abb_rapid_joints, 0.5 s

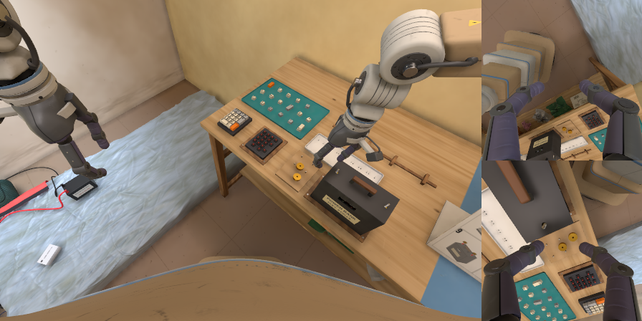R joints 104 30 -116 104 -69 7 54, 384 -241 177, -1 0 -100, -31 95 0, 47, tips 0 -32 146, 0 31 147. L joints 138 39 -118 131 -69 29 13, 300 262 323, 0 0 -100, 97 26 0, 47, tips 0 32 146, 0 -32 147. Torso joints 587. Base. Head 0 57. Camera 87 0 643, 54 0 -84, 0 -100 0
T_ROB_R: MoveAbsJ [103.8,30.0,-115.5,103.6,-69.3,7.1,54.3], vmax, fine, tool0;
T_ROB_R: g_MoveTo 46.7;
T_ROB_R: Set_thumb [0.0,-31.9,145.9];
T_ROB_R: Set_index [0.0,31.4,146.8];
T_ROB_L: MoveAbsJ [137.5,39.1,-118.2,131.0,-69.2,28.8,13.4], vmax, fine, tool0;
T_ROB_L: g_MoveTo 46.7;
T_ROB_L: Set_thumb [0.0,31.8,146.1];
T_ROB_L: Set_index [0.0,-31.5,146.8];
Set_torso [587.3];
Set_base [0.0,0.0,0.0];
Set_head [0.1,57.3];

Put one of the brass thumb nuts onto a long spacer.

T_ROB_R: MoveAbsJ [90.1,15.7,-118.5,81.3,-61.5,3.5,64.8], vmax, fine, tool0;
T_ROB_R: g_MoveTo 47.2;
T_ROB_R: Set_thumb [0.0,-32.1,145.8];
T_ROB_R: Set_index [0.0,31.9,146.8];
T_ROB_L: MoveAbsJ [137.6,39.2,-118.1,131.2,-69.2,28.7,13.5], vmax, fine, tool0;
T_ROB_L: g_MoveTo 46.6;
T_ROB_L: Set_thumb [0.0,32.3,146.1];
T_ROB_L: Set_index [0.0,-31.8,146.8];
Set_base [-0.1,0.3,0.0];
